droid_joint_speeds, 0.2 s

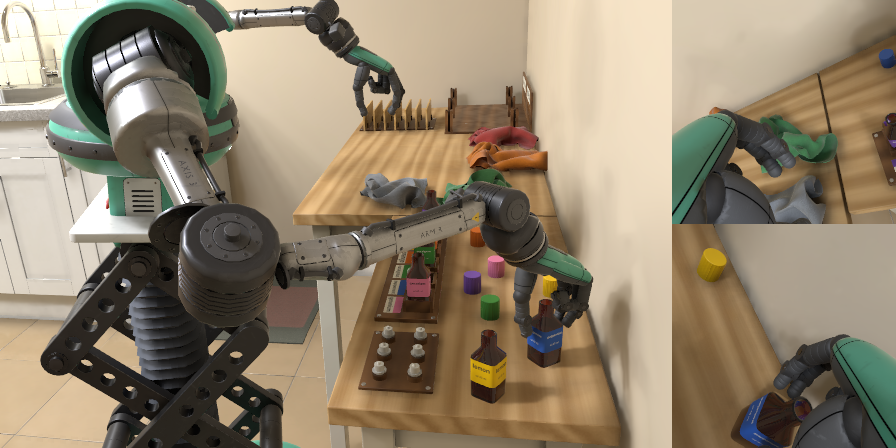R joints 29 55 -31 99 54 -55 6, 533 -282 60, -1 1 -100, 94 34 0, 49, tips 15 15 124, 24 79 125, 6 79 125, -10 40 66, -22 39 60. L joints 77 100 -68 135 72 -61 42, 407 329 251, -1 -1 -100, -100 0 1, 43, tips 15 -18 125, 24 -76 126, 7 -76 125, -10 -40 66, -21 -39 60. Torso joints 263. Camera 199 -1050 524, 7 93 -35, 99 -10 -7

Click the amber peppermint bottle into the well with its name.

[-0.02, -0.03, -0.02, -0.04, -0.02, 0.05, -0.02, 0.49, 0.000, 0.000, 0.000, 0.000, 0.000, 0.000, 0.000, 0.000, 0.000, 0.000, 0.000, 0.000, 0.000, 0.000, 0.000, 0.00, -0.01, 0.00, 0.00, 0.00, 0.00, 0.00, 0.55, 0.000, 0.000, 0.000, 0.000, 0.000, 0.000, 0.000, 0.000, 0.000, 0.000, 0.000, 0.000, 0.000, 0.000, 0.000, 0.000]
